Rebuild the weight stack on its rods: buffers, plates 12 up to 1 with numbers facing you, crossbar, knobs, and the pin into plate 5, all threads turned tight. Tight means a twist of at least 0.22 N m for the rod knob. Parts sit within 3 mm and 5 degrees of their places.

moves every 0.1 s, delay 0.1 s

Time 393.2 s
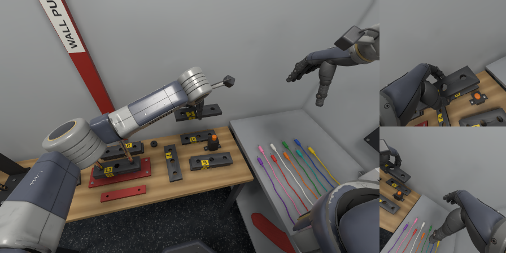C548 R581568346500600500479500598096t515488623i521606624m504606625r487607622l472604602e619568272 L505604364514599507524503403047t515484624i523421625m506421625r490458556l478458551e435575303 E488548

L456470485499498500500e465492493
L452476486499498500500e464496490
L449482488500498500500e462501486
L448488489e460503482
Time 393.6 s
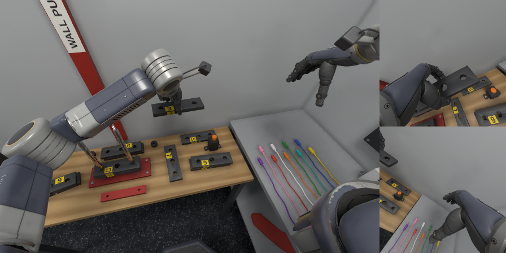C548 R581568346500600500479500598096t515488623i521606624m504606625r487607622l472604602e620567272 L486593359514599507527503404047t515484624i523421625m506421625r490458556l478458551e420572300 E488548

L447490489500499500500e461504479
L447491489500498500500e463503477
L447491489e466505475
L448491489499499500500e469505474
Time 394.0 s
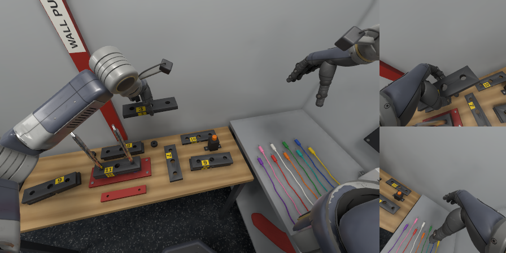C548 R581568346500600500479500598096t515488623i521606624m504606625r487607622l472604602e620568272 L463591355514599508529503404047t515484624i523421625m506421625r490458556l478458551e403574291 E488548

L448490490500498500500e470503472
L448491490e473504471
L448491489500499500500e476506470
L448491489500499500500e479504471
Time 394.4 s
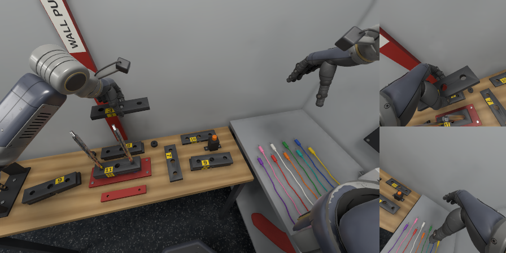C548 R581568346500600500479500598096t515488623i521606624m504606625r487607622l472604602e620568272 L437588350514599508531503405047t514484624i523421625m506421625r490458556l478458551e387578274 E488548

L448490489500498500500e481501472
L448490490e484502473
L448490490500499500500e486502473
L448491489500498500500e488502474
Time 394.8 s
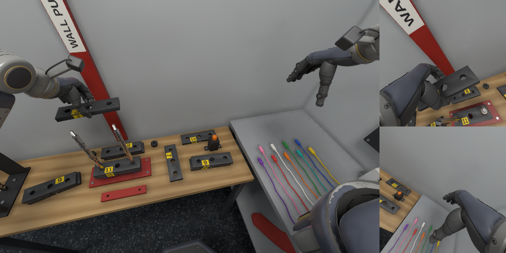C548 R581568346500600500479500598096t515488623i521606624m504606625r487607622l472604602e620568272 L416585347514599508533503406047t514484624i523421625m506421625r490458556l478458551e381579265 E488548

L449491489e490500477
L449491490500498500500e491498479
L449491490e493498482
L449492489500498501500e494498483
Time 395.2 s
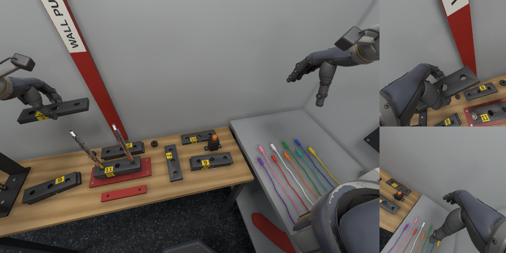C548 R581568346500600500479500598096t515488623i521606624m504606625r487607622l472604602e620568272 L390583342514599508536502407047t514483624i523421625m506421625r490458556l478458551e376579252 E488548

L449496489e495498484
L450502490501498500500e497502485
L453512490501498500500e499506487
L457521491500498500500e501511488
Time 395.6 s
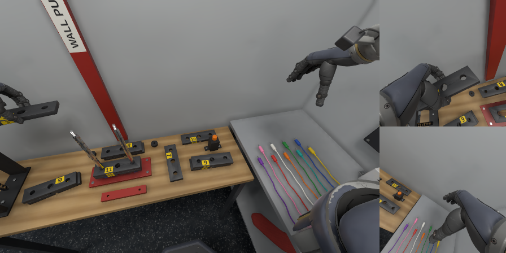C548 R581568346500600500479500598096t515488623i521606624m504606625r487607622l472604602e620568272 L368586338514599509538503408047t514483624i523421625m506421625r490458556l478458551e375581245 E488548

L464531492500498501500t505463488r500499499e503516489
L472538494500498501500e505520490
L482544495500497500500e507523491
L491546497e509524491
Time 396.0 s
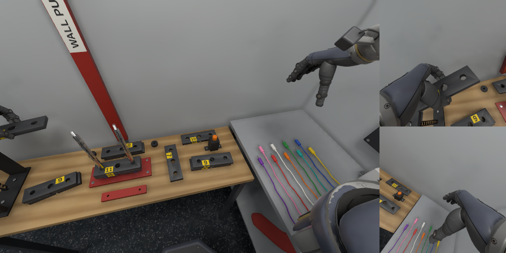C548 R581568346500600500479500598096t515488623i521606624m504606625r487607622l472604602e621568272 L354604336514599508541502409047t515484624i523421625m506421625r490457556l478458551e377589240 E488548

L496548498501498501500e511525492
L500548498e513526494
L502548499500499500500e514525496
L501548499500498500500e514522497
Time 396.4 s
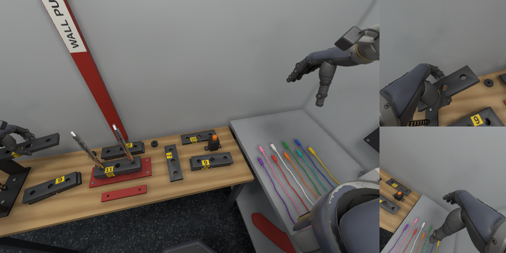C548 R581568346500600500479500598096t515488623i521606624m504606625r487607622l472604602e621568272 L353628336513599509543503410047t516484624i523421625m506421625r490457556l478458551e383601237 E488548

L501548499e514520497
L501546499500498501500e513517499
L501541499e512514500
L501533499e510511501
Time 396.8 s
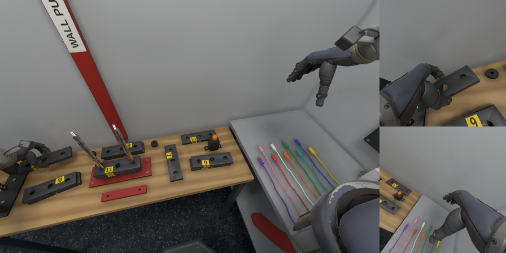C548 R581568346500600500479500598096t515488623i521606624m504606625r487607622l472604602e621568272 L353650336512599509545502411047t516484624i523421625m506421625r490457556l478458551e389609236 E488548

L502524499e507507502
L501516499e504504502
L500509499e502502502
L501504498e501501501
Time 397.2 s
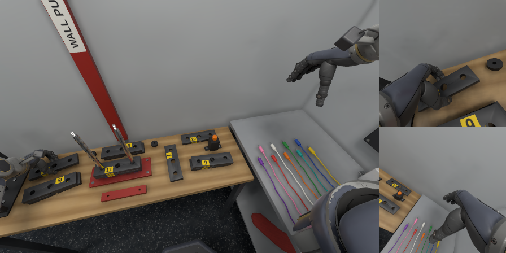C548 R581568346500600500479500598096t515488623i521606624m504606625r487607622l472604602e620568272 L353660336512599509545502411047t516484624i523421625m506421625r490457556l478458551e391612237 E488548

L501499499e500500501
Lt502462488e500499501
hold
hold
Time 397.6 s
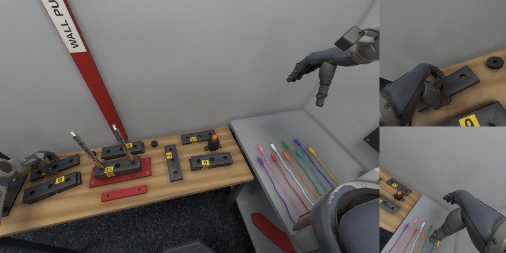C548 R581568346500600500479500598096t515488623i521606624m504606625r487607622l472604602e620568272 L353661336512599509545503411047t515484624i523421625m506421625r490457556l478458551e391613237 E488548

hold
Rr500499500
Ri501500500m501500500r500480501l501492504
Ri502500500m502500500r501448487l503463506
Ri502500500r502439457l507440486
Rr502461448l506449460
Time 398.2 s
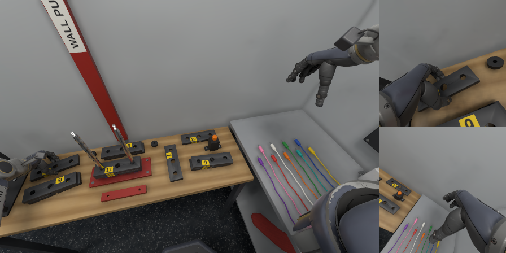C548 R581568346500600500479500598096t515488623i523605624m505606625r488565615l473576609e620568272 L353661336512599509545503411047t515484624i523421625m506421625r490457556l478458551e391613237 E488548

Rr502488463l507477456
Rr501499489l501496476
Rr500500498l500500492
R500501499t500504501i500493501m500496500r500501497l500501495 L501500499t501471493i499517497m500515496
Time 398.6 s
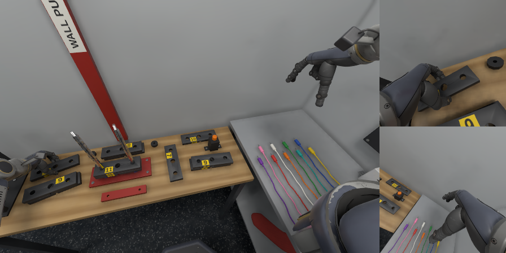C548 R581568346500600500479500598096t515488623i523606624m506606625r490540569l479538565e620568272 L353661336512599509545503411047t515484624i523421625m506421625r490457556l478458551e391613237 E488548

R494506502t500512501i500485501m500488500 Lt500490498i500506499m500505499
R486513506500500499500t500511501i500486500m500488500r500500498 L501500499500500499500t500501500i500499500m500499500
R475522510t500512500i501496500m500488500 Lt500502500i500498500m500498500
R467529513501500498500t500505500i501497500m500495500 Lt501502500i500497500m500497500
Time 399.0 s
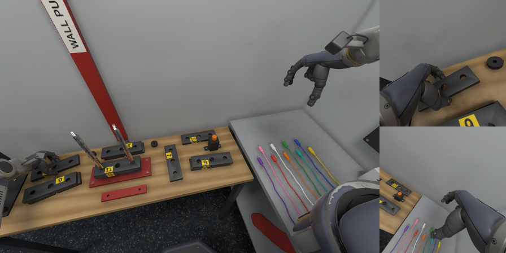C548 R578571348501600500479500598080t515498624i523591625m506596625r490540566l479539560e619569274 L353661336512599509546503411050t515486624i523420625m506420625r490457556l478458551e391613238 E488548

R464532515502500498500t500502500i500499500m501500500 Lt501502500i500496500m500496500
R464533515501500498500t500508500i499493500m500497500r500500499l500500499e491510519 Lt501508500i500493500m500491500r500502504l501502503
R464535515501500498500t500502500i500499500m500497500r499500500l500499500e489510520 Li500497500m500491500l500501503
R465535515t500509500i500496500m500495500r500500499l500500499e487512521 L500499498t500506500m500493500r500502506l500501504
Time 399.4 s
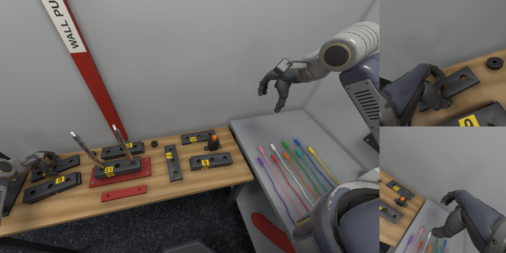C548 R561587356504600501479500598066t515507624i523587625m506590625r490540566l479539559e614575285 L353661336513599509545503411063t516492624i523413625m506413625r490458558l478459553e391612238 E488548

R465536514502500499500t500498500i500502500m500499500r500500501l500500501e485513521 L500491498t499500500m500496500r500500504
R467537513502500498500i500502500m500501500 L501480497t500496500i500501500m500501500r500501506l501502505
R468537513501500498500 L505468490500503501500t500486500i500506500m500507500r500500502l501501503
R468538513501500498500 L510461481500506502500t500499500i501500500m500505500r500500503l501501503e494495483
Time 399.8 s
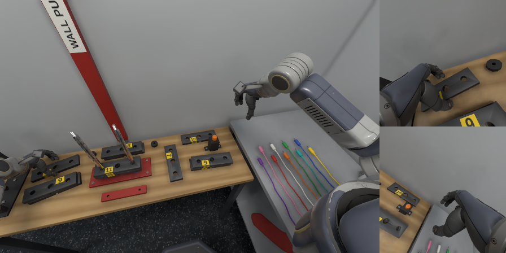C548 R546604362507600502479499598066t515507624i524588625m506588625r490540566l479539560e607582294 L353655335513599509545503411065t515492624i523414625m506409625r490460565l478461558e390612235 E488548

R468539513502500498500l500500499 L513459475499508502500i500499500m500503500e494495478
R469539513502500498500 L515460471499509502500e495495479
R471540512 L516460470499510502500t500502500i500499500
R471541512501500498500e476515515 L516460470498511502500
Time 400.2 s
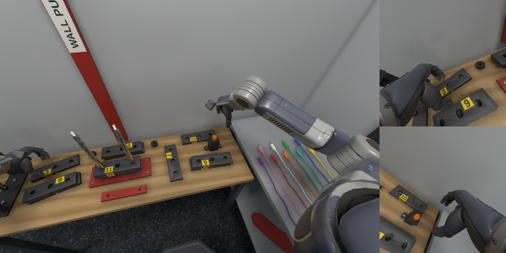C548 R533619368510599504479499598068t515506624i524588625m506589625r490540567l478539560e600587300 L358640326510599508536504407062t515492624i523415625m506414625r490459566l479461560e389610227 E488548

R472541512501500498500e475513515 L516460470498510502500
R472541512501500498500e473514514 L516459470499510503500
R473541511e472515512 L516459470499510502500
R475537511502500499500e472513510 L516459470498510502500
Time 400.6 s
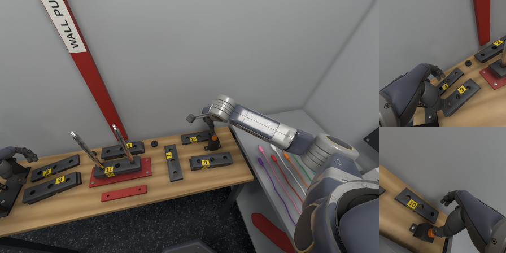C548 R519640374513599504478499598068t515506624i524588625m506589625r490540567l478539559e586595308 L365620311506600504519503402063t515492624i524414625m506414625r490459566l479461560e386605217 E488548

R481528509502500499500 L516459470498510502500
R488519505 L516460470499510502500
R495509502 L516461471499510502500
L515463472498509502500e490479490
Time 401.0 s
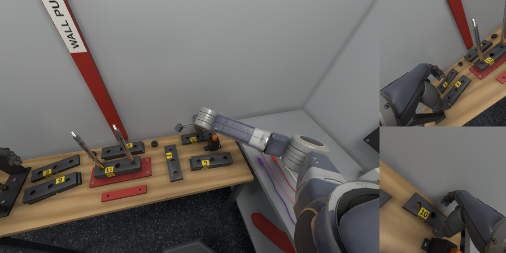C548 R511652378515599506478498598068t515506624i524588625m506589625r490540567l478539559e579598310 L372603298502600502505502400063t515492624i524414625m506414625r490459566l479461560e384599211 E488548

L512471479499507502500e492482492
R501499499 L508480486499505501500
L504490493
hold
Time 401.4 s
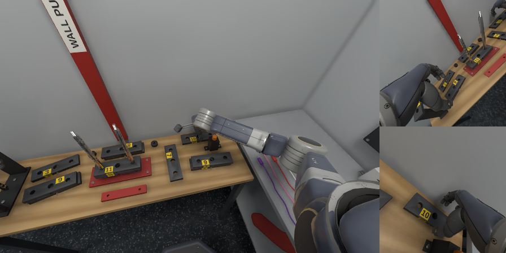C548 R511652378514599506478497598068t515506624i524588625m506589625r490540567l478539559e578598310 L376592290499600500495500400063t515492624i524414625m506414625r490459566l479461560e381593209 E488548

L500499499
hold
hold
hold
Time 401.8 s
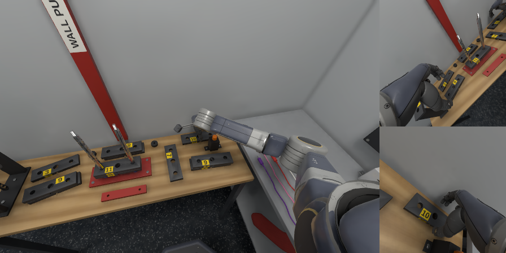C548 R511652378514599506478497598068t515506624i524588625m506589625r490540567l478539559e579598310 L376592290500600500495500400063t515492624i524414625m506414625r490459566l479461560e381593209 E488548

R502499499 L502499499
L503499500
hold
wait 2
R501505500
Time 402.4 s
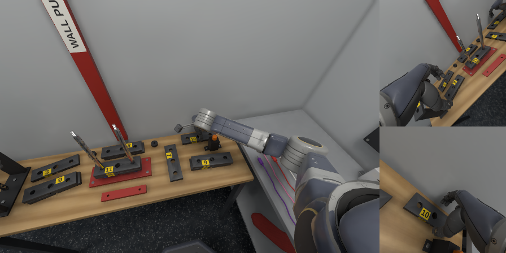C548 R511652378514599506478497598068t515506624i524588625m506589625r490540567l478539559e579598310 L376592290500600500495500400063t515492624i524414625m506414625r490459566l479461560e381593209 E488548

R502511500
R501514499
R502514499500501500500
R501513499e497502500
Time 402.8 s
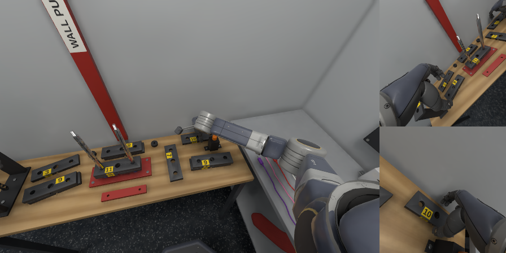C548 R511657378514599506479497598068t515506624i524588625m506589625r490540567l478539559e578601309 L376592290500600500495500400063t515492624i524414625m506414625r490459566l479461560e381593209 E488548

R501511499
hold
R500501499
hold
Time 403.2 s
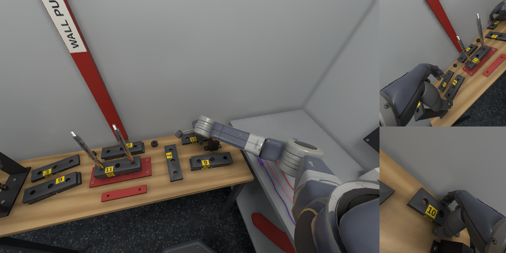C548 R511661378514599506479498598068t515506624i524588625m506589625r490540567l478539559e578601309 L376592290500600500495500400063t515492624i524414625m506414625r490459566l479461560e381593209 E488548

hold
Rt500504500i500496500m500496500
Rt500512500i500488500m500488500
Ri500488500m500488500
Rt501511500i500488500m500488500
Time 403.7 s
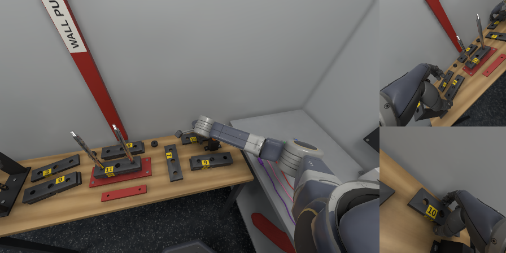C548 R511661378514599506479498598052t515513625i524580626m506580626r490540567l478539559e577601309 L376592290500600500495500400063t515492624i524414625m506414625r490459566l479461560e381593209 E488548

Rt501504500i500498500m500497499r500500499
Rt502520497i499492499m500492497r500500497l501500498
Rt503535491i498485497m500486495
Rt503538489i498482496m499482495r500500497l501501497
R501499500t504539488i498479495m499479494r500500497
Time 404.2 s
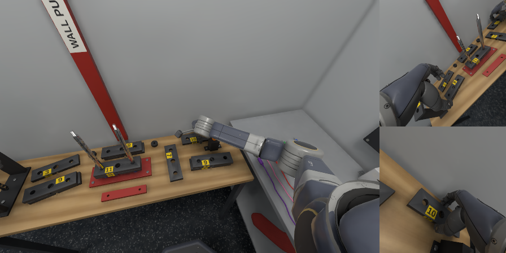C548 R511661378514599505479498598049t515515624i523579626m507579625r490540564l479539557e577601309 L376592290500600500495500400063t515492624i524414625m506414625r490459566l479461560e381593209 E488548

R501494500r500500497l501500498
R501486500r500500497l500500498
R498474499501500500500t503539488r500500497l500500498
R494462496
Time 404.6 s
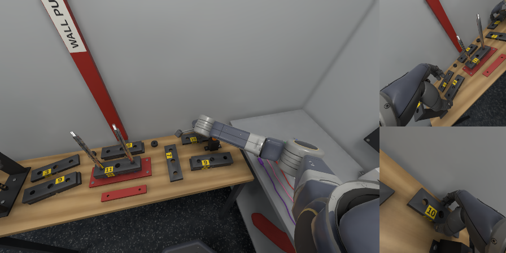C548 R511659377515599505479498598048t516515625i523579625m506578625r490540561l479540555e578601308 L376592290500600499495499400063t515492624i524414625m506414625r490459566l479461560e381593209 E488548

R485452490r500501497l500501498e496483513 L501499497
R478449487e490480517
R474451485e484481517
R473453485t501539488r500501499l500501499e481480517
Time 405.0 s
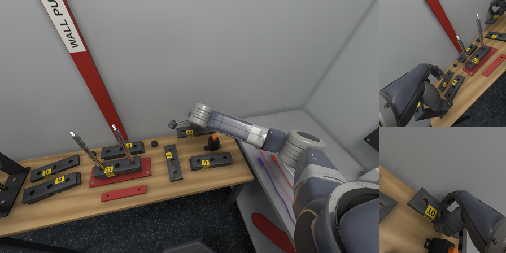C548 R505641374514599506479497598048t516515625i523578625m506578625r490541557l478541552e576594313 L376591290500600500495500400063t515492624i524414625m506414625r490459566l479461560e381593209 E488548

R474453485e479479517
R475453485e478478516
R475453484r499501499e476477515
R474453484e474476514
